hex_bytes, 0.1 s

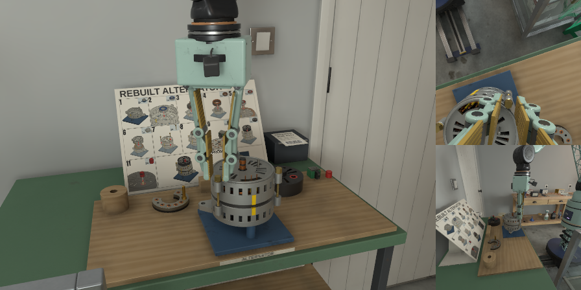R -6 283 622, 0 100 0, -98 0 21, 24. Camera 470, -1 36 93, 100 2 0

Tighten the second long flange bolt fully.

8017FD808800800800DCE
